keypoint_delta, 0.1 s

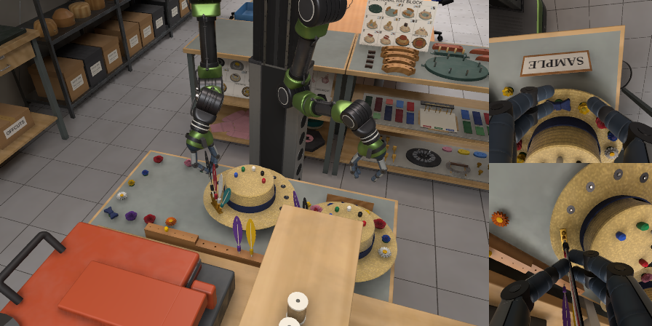R -130 881 1072, 21 97 -12, 85 -12 51, 0, tips 0 -8 144, 12 6 146, -12 6 146. L 410 915 1073, 0 100 0, 88 0 -48, 40, tips 0 29 146, 12 -28 146, -12 -28 146. Base. Camera 1086, -1 62 78, 100 1 0

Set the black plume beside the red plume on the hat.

R501508498500500501500500501t500508496i500493497m500493497 L500500500496500503504500498t500500500i500500500m500500500 B500500500
